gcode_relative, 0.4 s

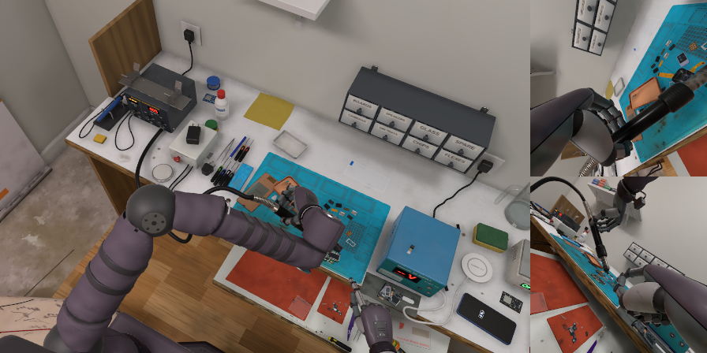R 492 -332 810, 49 29 -82, 71 42 57, 0, tips 35 89 106, 29 118 140, 6 32 67, -9 29 61, -21 30 56. L 597 -49 935, -5 54 -84, -100 -9 0, 24, tips 16 -22 140, 22 -61 141, 4 -61 141, -12 -60 136, -28 -57 121. Camera 75 -186 1932, 51 21 -84, 46 -89 6

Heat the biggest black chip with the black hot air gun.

T2 G91 G1 X-1.6 Y-1.4 Z-12.0 A1.7 B0.1 C-0.5 S8.6
